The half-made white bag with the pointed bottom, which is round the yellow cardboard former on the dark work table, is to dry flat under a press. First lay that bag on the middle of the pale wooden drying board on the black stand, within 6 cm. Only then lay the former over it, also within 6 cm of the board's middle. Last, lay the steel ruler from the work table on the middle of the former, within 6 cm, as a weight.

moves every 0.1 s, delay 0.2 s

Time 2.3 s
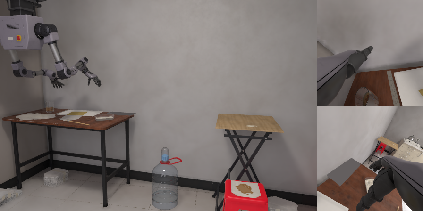C510 R348551868504597524598500482096t515488623i526605624m505606625r484606622l460602603e309521780 L238573930510599513516511402027t559398576i530362604m505351606r480358601l456381589e194520829

Lt485534511i492574518m500596484r508586502l513560511
Lt472542503i494560505m500576457r507585463l515576478
Lt470538494m500533459r503550450l510553457
Lt481521494l503518463
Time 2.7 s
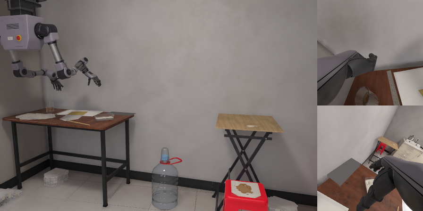C510 R348551868504597524598500482096t515488623i526605624m505606625r484606622l460602603e309521780 L238573930509599513516511402000t542432588i522436629m505450597r488447602l470445597e194520829

Lt490511496i500503499m500502493
Lt496502497i500503499m500500495r500500494
R501500500 Lt498502498i500505498r500500495l500500499
R502501500501501499500
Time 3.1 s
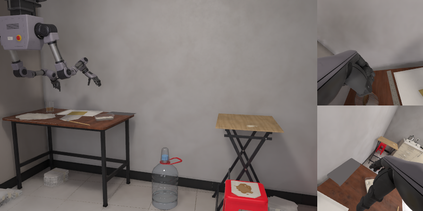C510 R348551868504597524598500482096t515488623i526605624m505606625r484606622l460602603e309521780 L238573930509599513516511402000t522455582i521449626m505457576r489460569l473463560e194520829

R505501501503501497500 Li500503499
R507502502505502495500 Li500503499
R510503502507503494500
R512504503509504492500 Li500501500
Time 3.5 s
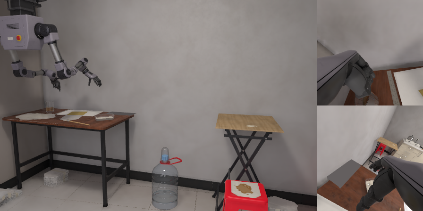C510 R350552868509596528598497480096t515488623i526605624m505606625r484606622l460602603e309521779 L238573930510599513516511402000t521455581i520454624m505456575r489460566l473463560e194520829

R515504503511504490500
R515503504513503489500 Li500498501
R514502504514501488500
R512502505516500487500
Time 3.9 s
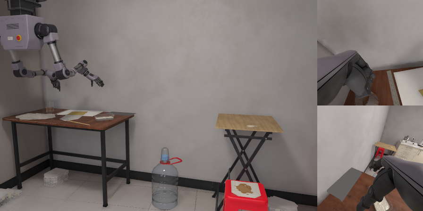C510 R357553871523588542596488473096t515488623i526605624m505606625r484606622l460602603e307522775 L238573930510599513516511402000t521456581i520454624m505456575r489460566l473463560e194520829

R509502505518498487500
R505501505519495487500
R500502505519492488500
R492502506520488490500
